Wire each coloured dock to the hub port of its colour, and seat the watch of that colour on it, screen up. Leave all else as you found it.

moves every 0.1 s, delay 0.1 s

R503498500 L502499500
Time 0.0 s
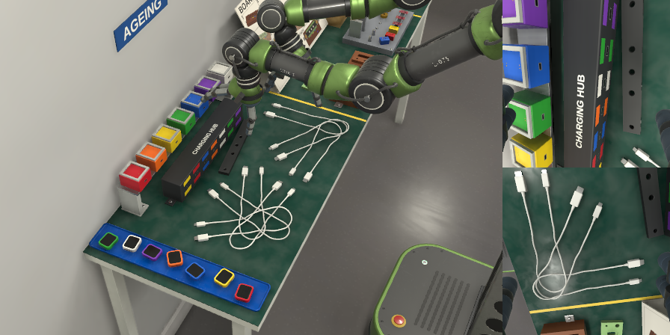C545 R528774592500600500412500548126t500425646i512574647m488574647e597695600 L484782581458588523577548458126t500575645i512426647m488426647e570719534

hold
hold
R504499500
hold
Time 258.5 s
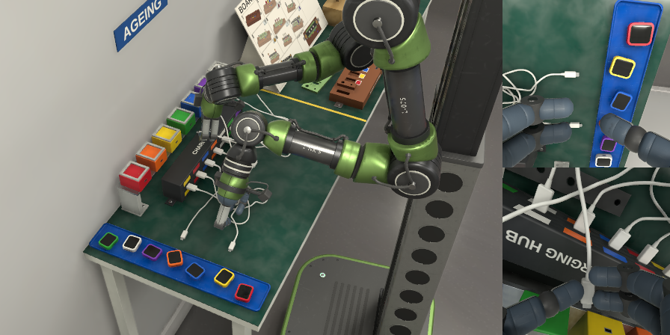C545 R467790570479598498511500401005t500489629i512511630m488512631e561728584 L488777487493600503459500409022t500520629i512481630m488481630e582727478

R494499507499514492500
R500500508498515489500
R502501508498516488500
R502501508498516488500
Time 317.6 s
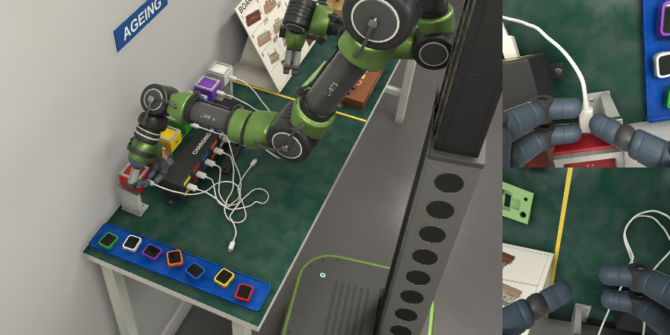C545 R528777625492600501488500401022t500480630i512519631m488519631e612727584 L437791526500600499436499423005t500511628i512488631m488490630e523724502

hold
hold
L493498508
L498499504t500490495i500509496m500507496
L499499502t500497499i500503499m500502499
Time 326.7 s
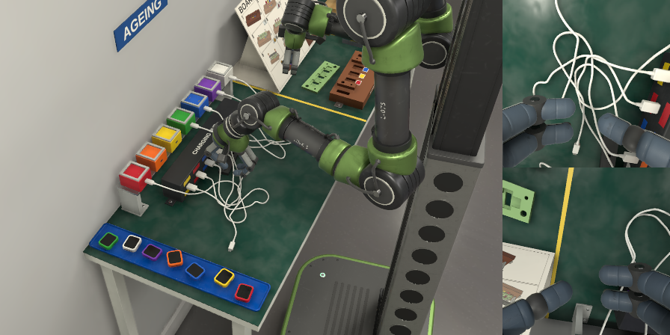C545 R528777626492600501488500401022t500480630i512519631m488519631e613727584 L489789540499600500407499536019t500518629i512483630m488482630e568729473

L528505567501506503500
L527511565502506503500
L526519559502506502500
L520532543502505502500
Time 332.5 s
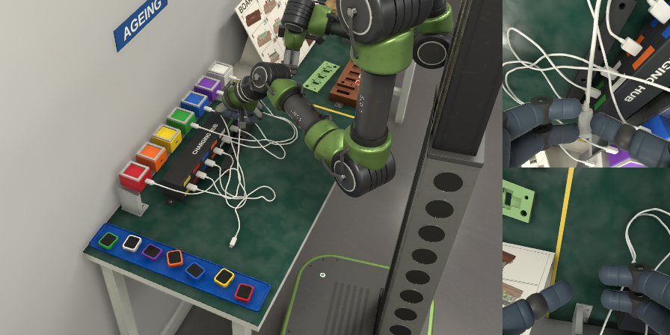C545 R528778626492600501488500401022t500480630i512519631m488519631e613727584 L489781576493592538400496491008t500512629i512488631m488488630e556731483

L474497493500474500500
L475498492500475499500
L476498491500476499500
L476499489500476499500
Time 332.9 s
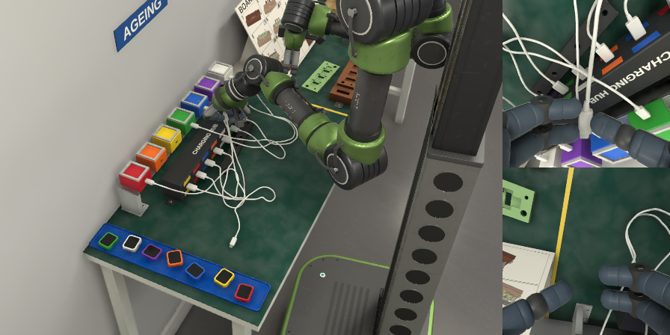C545 R528778626492600501488500401022t500480630i512519631m488519631e613727584 L481781574485592535406497465008t500512629i512488631m488488630e553731489

L476499488499475500500
L476500486500475500500
L476499485500475500500
L476499483500476500500
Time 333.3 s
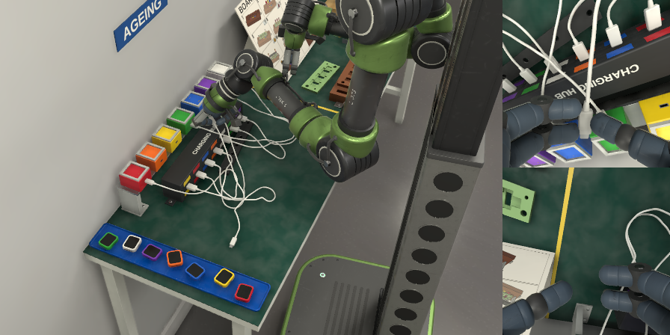C545 R528778626492600501488500401022t500480630i512519631m488519631e613727584 L471781569475592529422498438008t500512629i512488631m488488630e549731494

L476499480500475499500
L475500478499473499500
L475501475499472498500
L475502474498472497500
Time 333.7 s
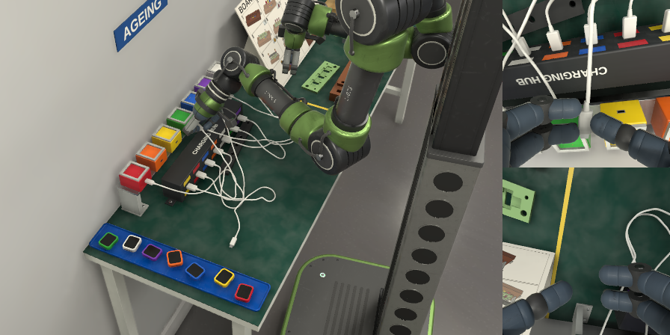C545 R528778626492600501488500401022t500480630i512519631m488519631e613727584 L462781562469593520444499417008t500512629i512488631m488488630e544730499

L477503472498476495500
L478503472498481494500
L481505472498487493500
L484508472497492492500
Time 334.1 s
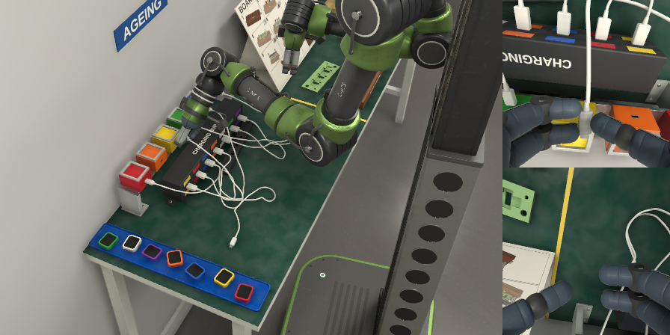C545 R528778626492600501488500401022t500480630i512519631m488519631e613727584 L455782553471595510466500406008t500512629i512488631m488488630e538728502

L486511473497495490500
L489513475496498489500
L491511481495502489500
L495510487494507489500
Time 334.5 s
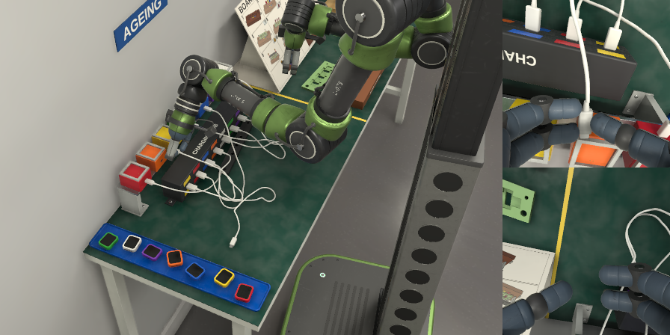C545 R528778626492600501488500401022t500480630i512519631m488519631e613727584 L450787545483598505469500405008t500512629i512488631m488488630e533727504

L497508492493510490500
L498508494493512491500
L498508494492512491500
L498507495493512492500t500498500i500503498
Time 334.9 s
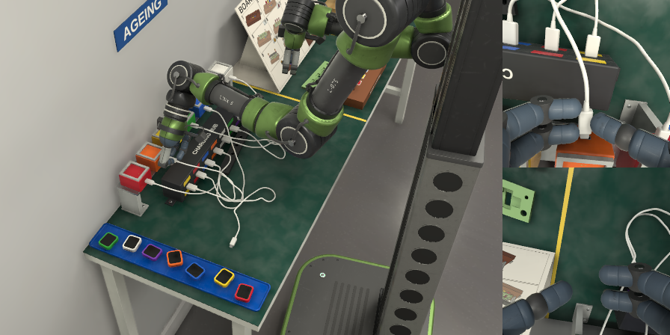C545 R528778626492600501488500401022t500480630i512519631m488519631e613726584 L450789542493600500459497409008t500512629i512488631m488488630e528725506

L500505496495508494500
hold
hold
hold
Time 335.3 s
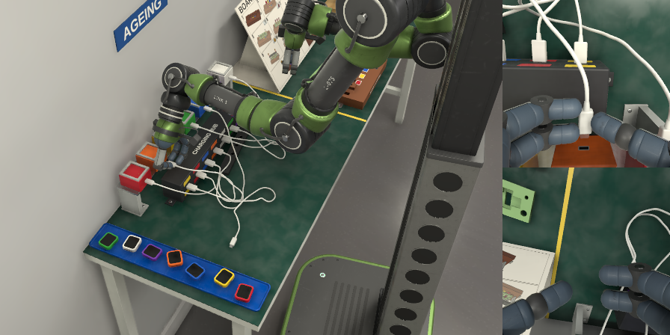C545 R528778626492600501488500401022t500480630i512519631m488519631e613726584 L449791541499600495451495413008t500513630i512488630m488488630e526724507

L496499501498503500500
L492499502497505500500
L491500503497505500500t500497498
L493500503
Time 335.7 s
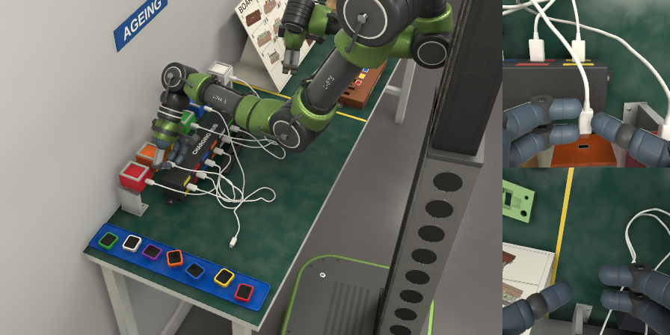C545 R528778626492600501488500401022t500480630i512519631m488519631e613726584 L448791542499600492448493415008t500513630i512488630m488488630e525723509

L495501502
L496500502500500501500i500504498
L497500501
L496499502
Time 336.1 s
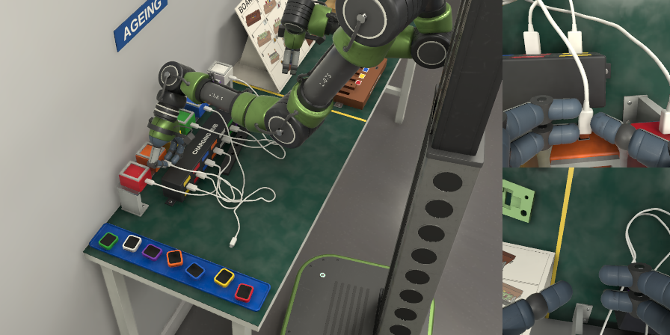C545 R528778626492600501488500401022t500480630i512519631m488519631e613726584 L446791542499600491446492416008t500512630i512488630m488488630e523722510

L496499502t500496498
L495499503
hold
hold
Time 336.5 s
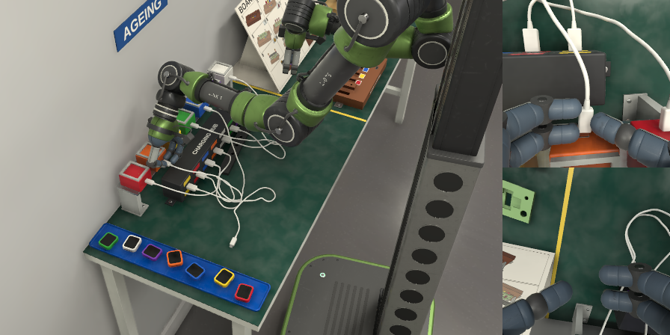C545 R528777626492600501488500401022t500480630i512519631m488519631e613727584 L445791543499600491446492416007t500512629i512488630m488488630e522722511

hold
L499498502502503501500t500496498i500505497m500503499
L499498502503506501500t500493496i500506496m500505498
L499499503504509502500
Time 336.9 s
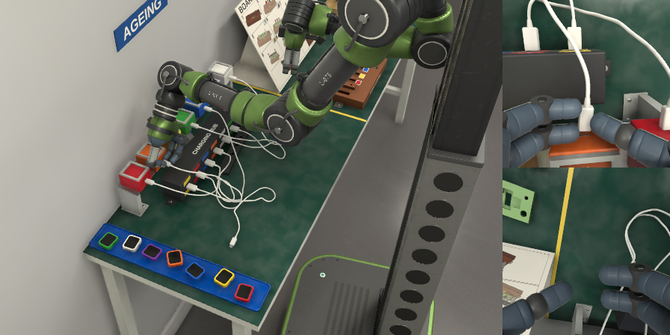C545 R528778626492600501488500401022t500480630i512519631m488519631e613727584 L445791543498600493444493417007t500512629i512488630m488488630e523723510

L498498504504511502500i500507496
L497498505504511503500
L495497506504510503500
hold
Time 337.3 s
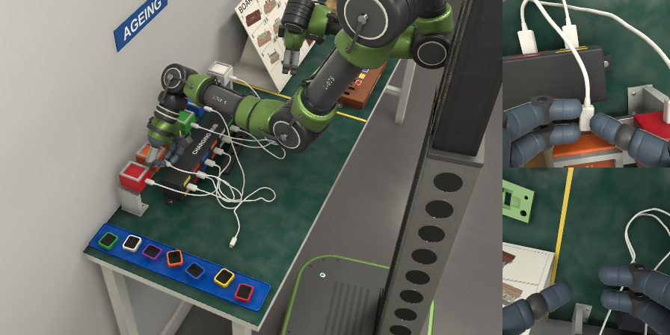C545 R528777626492600501488500401022t500480630i512519631m488519631e612727584 L445791543496600496436495423006t500512629i512488630m488489630e527724507

L495497506502504502500
hold
hold
Lt500497499i500504498m500501499
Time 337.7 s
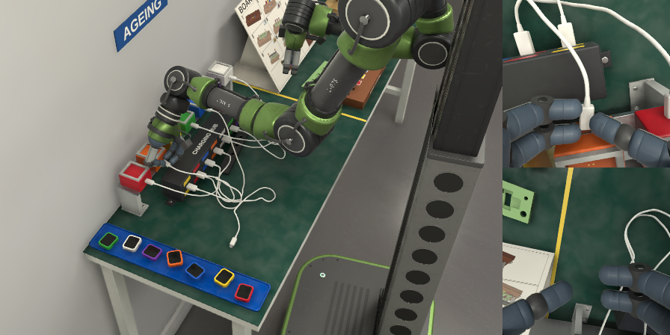C545 R528777626492600501488500401022t500480630i512519631m488519631e613727584 L445791543494600498434495425006t500511629i512488630m488489630e528725506

hold
L496498504t500498499i500503498
L498499502500501500500t500497498i500502499
L499499500
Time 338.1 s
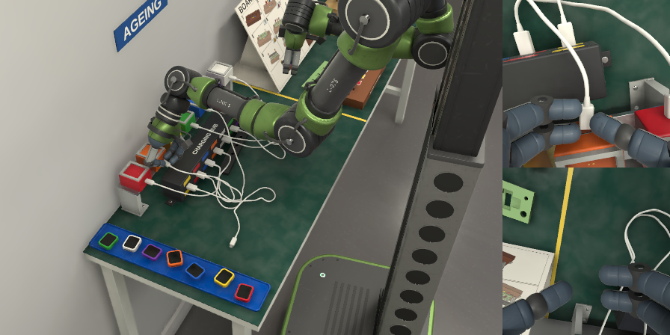C545 R528777626492600501488500401022t500480630i512519631m488519631e613727584 L445791543493600499434495425007t500512629i512488630m488489630e528725506

L499499499i500503499
L500499499
L501499499500500500500t500498499i500503499
L502499498t500499500
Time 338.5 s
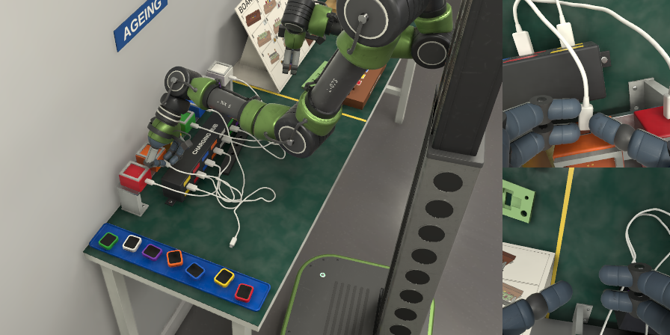C545 R528778627492600501488500401022t500480630i512519631m488519631e613727584 L445791543494600499433495426006t500511628i512487630m488488630e529725505

L503499498
L504499498
Lt500499500
hold
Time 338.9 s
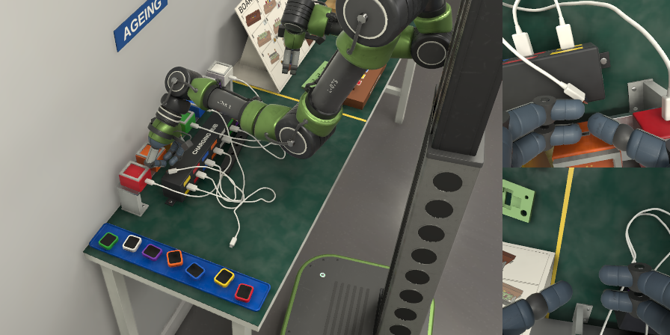C545 R527778626492600501488500401022t500480630i512519631m488519631e613727584 L445791542494600499434495426003t500510628i512490629m488490629e529726505

Lt500498501i500502501m500502501
Lt500497501i500504501m500503501
Lt500496501m500504501
Li500505500m500504500
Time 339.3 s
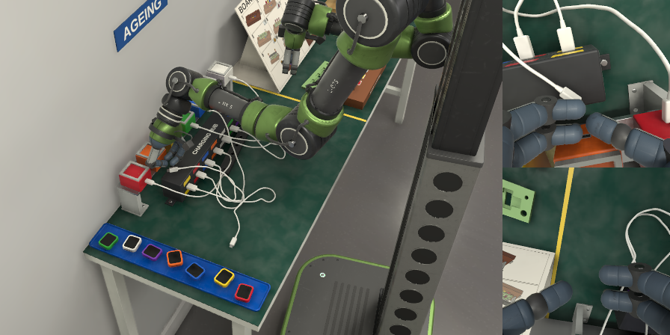C545 R528778626492600501488500401022t500480630i512519631m488519631e613726584 L446791542494600499433495426000t500508629i512492630m488491630e529726505

Lt500499500i500501500m500501500
Lt500498499i500502499m500501499
Lm500501499
hold
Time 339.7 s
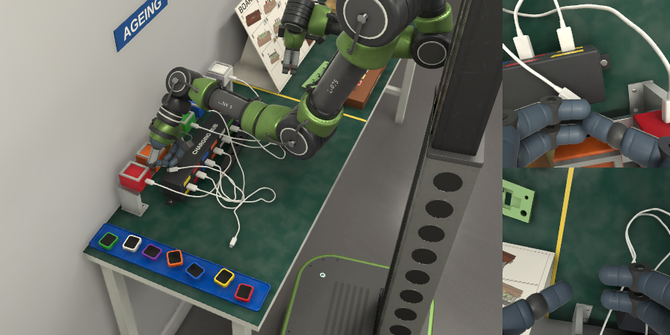C545 R528778626492600501488500401022t500480630i512519631m488519631e613727584 L446791542494600499433495426000t500505629i512495630m488494630e529726505

Lm500501500
hold
hold
hold
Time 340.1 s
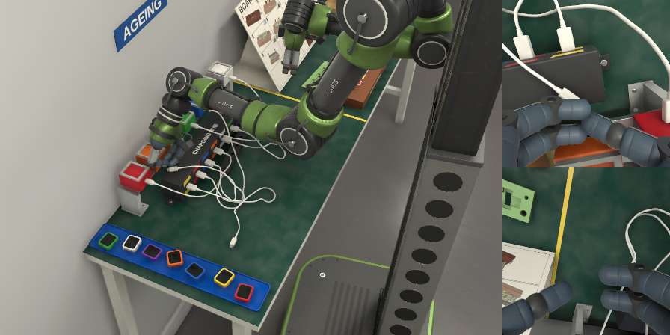C545 R528778626492600501488500401022t500480630i512519631m488519631e613726584 L446791542494600499433495426000t500505629i512495630m488494630e529726505

hold
hold
hold
hold
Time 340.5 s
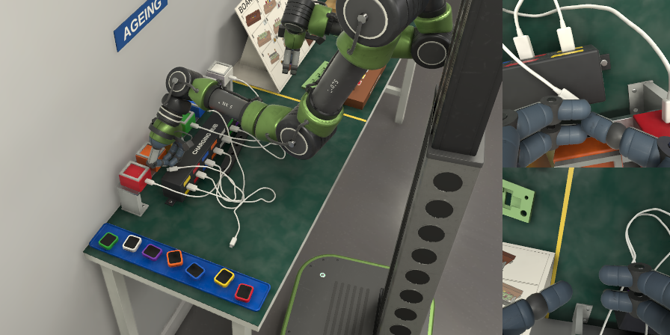C545 R528778626492600501488500401022t500480630i512519631m488519631e613726584 L446791542494600499433495426000t500505629i512495630m488494630e529726505

hold
hold
hold
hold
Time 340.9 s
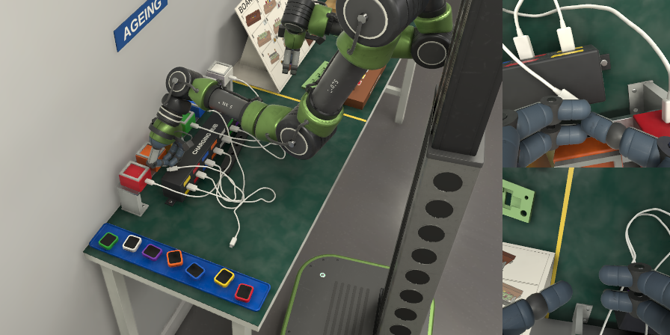C545 R528778626492600501488500401022t500480630i512519631m488519631e613726584 L446791542494600499433495426000t500505629i512495630m488494630e529726505

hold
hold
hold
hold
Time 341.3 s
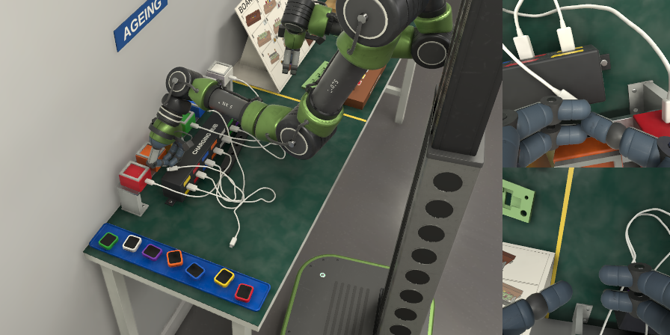C545 R528778626492600501488500401022t500480630i512519631m488519631e613726584 L446791542494600499433495426000t500505629i512495630m488494630e529726505

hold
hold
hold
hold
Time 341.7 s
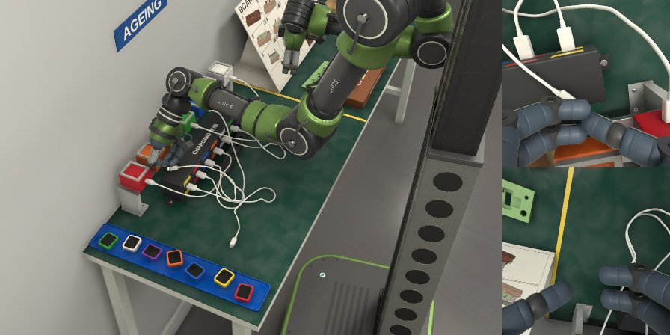C545 R528778626492600501488500401022t500480630i512519631m488519631e613726584 L446791542494600499433495426000t500505629i512495630m488494630e529726505

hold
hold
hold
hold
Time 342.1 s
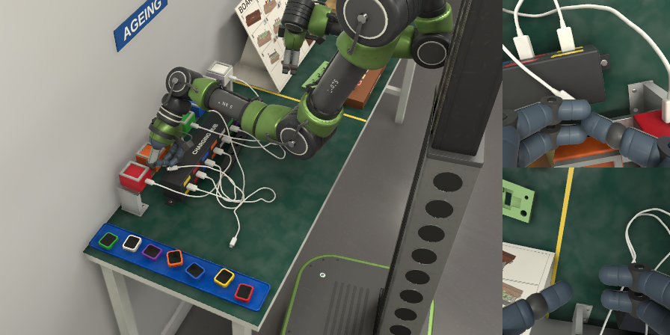C545 R528778626492600501488500401022t500480630i512519631m488519631e613726584 L446791542494600499433495426000t500505629i512495630m488494630e529726505

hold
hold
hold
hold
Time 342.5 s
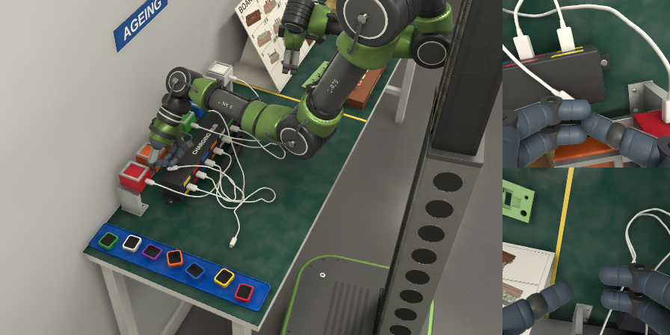C545 R528778626492600501488500401022t500480630i512519631m488519631e613726584 L446791542494600499433495426000t500505629i512495630m488494630e529726505

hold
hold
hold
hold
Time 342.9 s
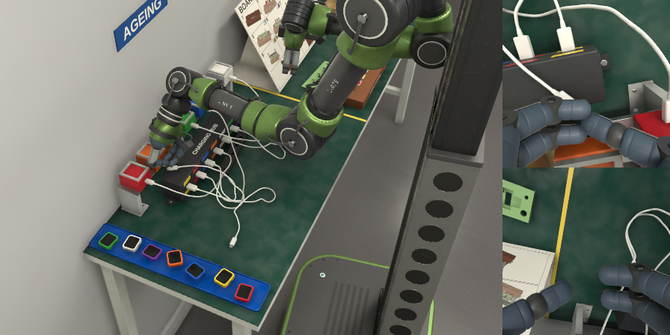C545 R528778626492600501488500401022t500480630i512519631m488519631e613726584 L446791542494600499433495426000t500505629i512495630m488494630e529726505

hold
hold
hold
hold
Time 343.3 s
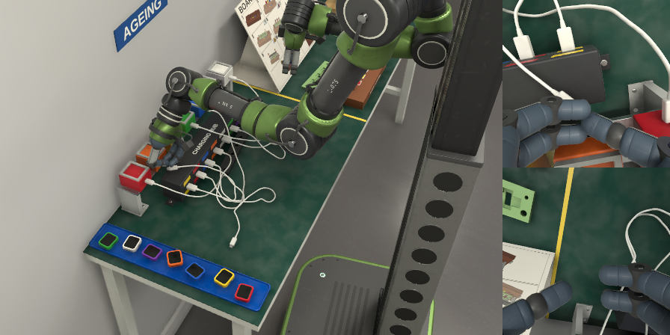C545 R528778626492600501488500401022t500480630i512519631m488519631e613726584 L446791542494600499433495426000t500505629i512495630m488494630e529726505

L506500500499493498500
L512500501498486496500t500502500i500498500m500498500
L517501503498480497500t500508500i500493500m500493500
L519502505498477498500t500512501i500489501m500490501
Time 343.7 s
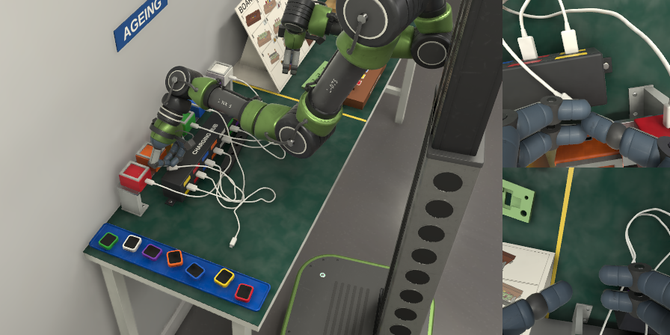C545 R528778626492600501488500401022t500480630i512519631m488519631e613726584 L449792543497600497443495418000t500507629i512493630m488492630e528725506

L520503507499476499500t500511501
L519504509499476499500
L516505509500476500500t500503500
L512506509500476500500
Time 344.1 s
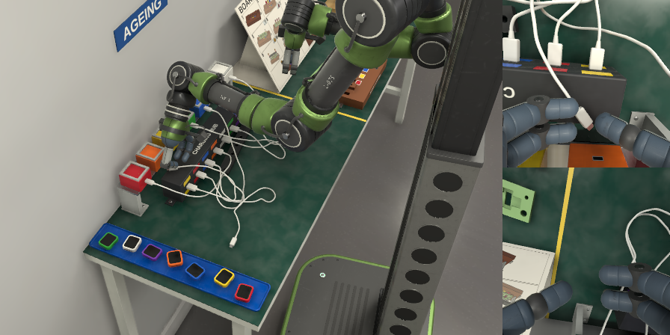C545 R528778626492600501488500401022t500480630i512519631m488519631e613726584 L454793545498600495464495407016t500517630i512484631m488484631e526723510

L508506507500476500500
L506506505500477499500
L503503503500484499500
hold
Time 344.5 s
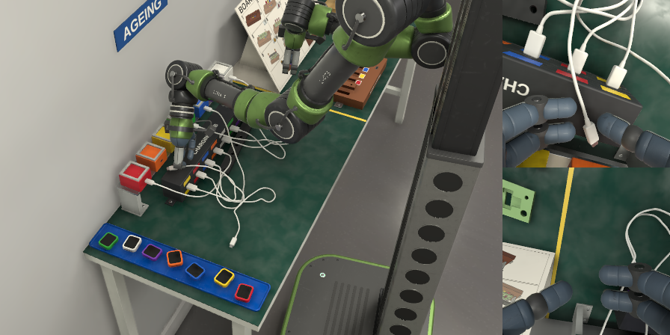C545 R528778626492600501488500401022t500480630i512519631m488519631e613726584 L457795548500600495491495401017t500518630i512484631m488484631e522721514

L501500500500497500500
hold
hold
L501499499
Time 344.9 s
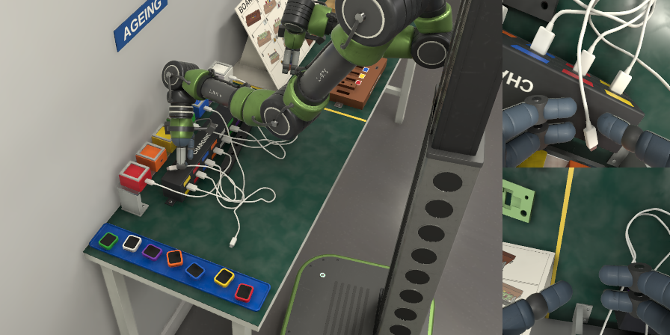C545 R528778626492600501488500401022t500480630i512519631m488519631e613726584 L457795548500600495495495400017t500518630i512484631m488484631e521721514

L501502499
L502508499500498500500
L503511499
L502511499
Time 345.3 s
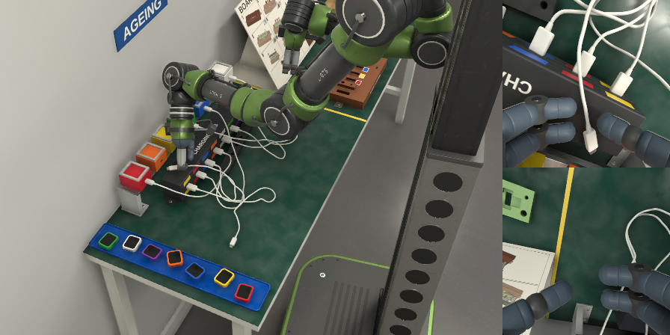C545 R528778626492600501488500401022t500480630i512519631m488519631e613726584 L457798548500600494497494400017t500518630i512484631m488484631e521720514

L501508499
L501504500501500501500
hold
L501500499
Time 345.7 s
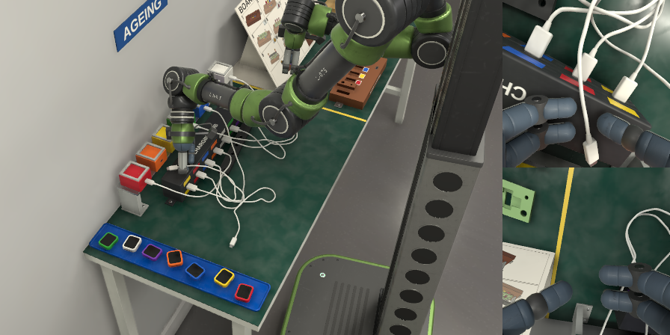C545 R528778626492600501488500401022t500480630i512519631m488519631e613726584 L457800548500600495497495400017t500518630i512484631m488484631e521720514

Lt500495500i500506500m500506500
hold
Lt500495500
Lt500495499i500506499m500506499
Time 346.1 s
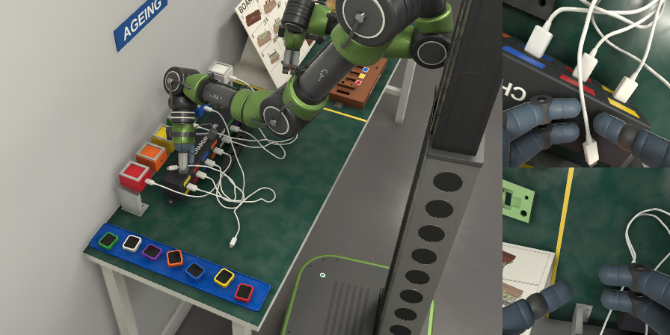C545 R528778626492600501488500401022t500480630i512519631m488519631e613726584 L457800548500600495497495400008t500513630i512489631m488489631e521720514

Lt500495500i500506500m500506500
Lt500495500i500506500
Lt500495500i500505500m500505500
Lt500495500i500506499m500506499
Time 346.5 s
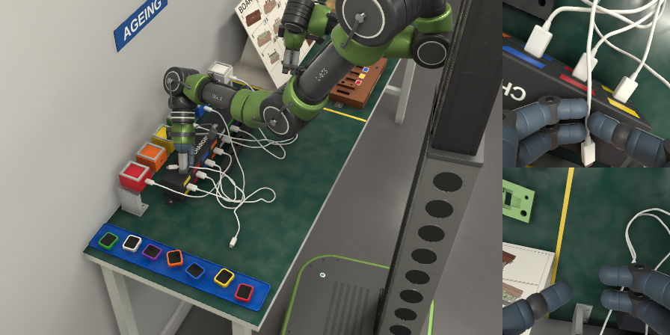C545 R528778626492600501488500401022t500480630i512519631m488519631e613726584 L457800548500600495497495400000t500509630i512494632m488494632e521720514

Lt500494499i500506499m500506499
Lt500498499i500502499m500502499
Lt500495497i500504498m500504498
Lt500493495i500505496m500506496
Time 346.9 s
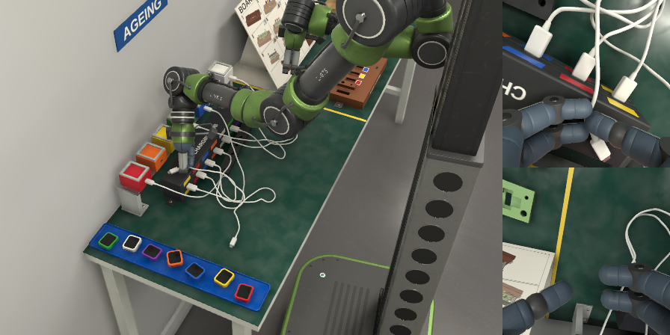C545 R528778626492600501488500401022t500480630i512519631m488519631e613726584 L457799548500600495497495400000t500508630i512496632m488496632e521720514

Lt500492495i500506496
hold
Li500505497
Lt500493496
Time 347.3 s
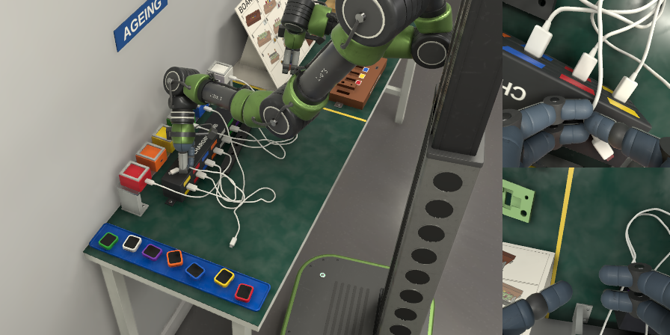C545 R528778626492600501488500401022t500480630i512519631m488519631e613727584 L457800548500600495497495400000t500507630i512497631m488496631e521720514

hold
hold
L502495499
L504491498500499500500
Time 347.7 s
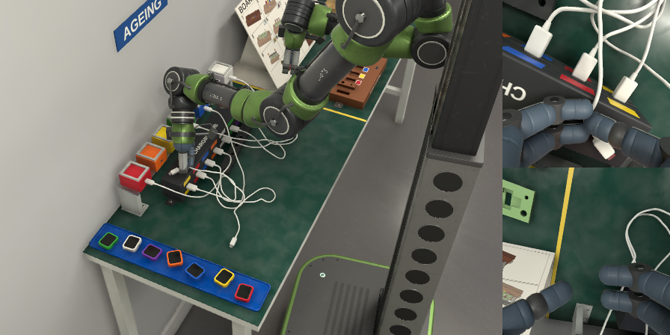C545 R528778626492600501488500401022t500480630i512519631m488519631e613726584 L457799548500600495497495400000t500507630i512497631m488496631e521720514

L508486495500496502500
L511486491501492503500
L510489492501493503500
hold
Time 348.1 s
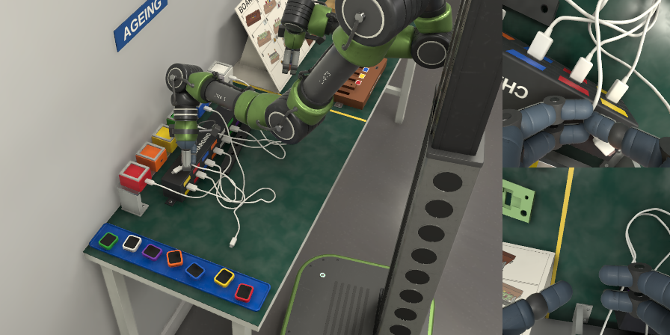C545 R528778626492600501488500401022t500480630i512519631m488519631e613726584 L460795546498600496504496400000t500507630i512497631m488496631e525723511

L502497498500498501500
L501499499
hold
hold
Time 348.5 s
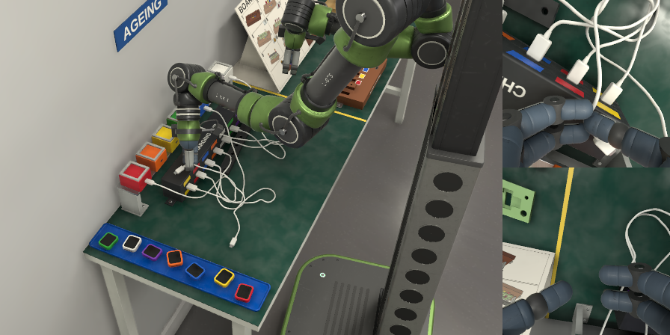C545 R528778626492600501488500401022t500480630i512519631m488519631e613727584 L460795545497600496505496400000t500507630i512497631m488496631e526723510

L507498491503497503500
L514496483506493507500
L519495474508488511500
L519495471508484512500
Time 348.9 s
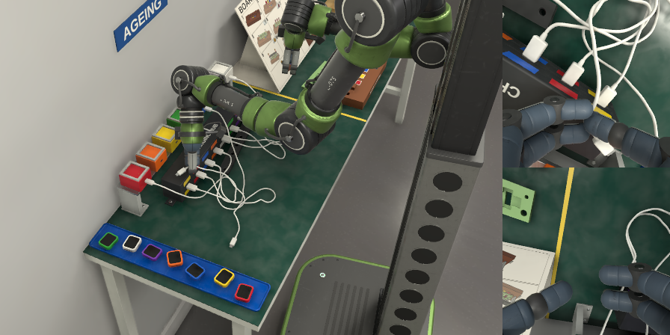C545 R528778627492600501488500401022t500480630i512519631m488519631e613726584 L463794542491600500512501401000t500507630i512497631m488496631e532727504

L518497469508481512500
L515499468508479511500
L513505465507477507500
L511511463505475504500
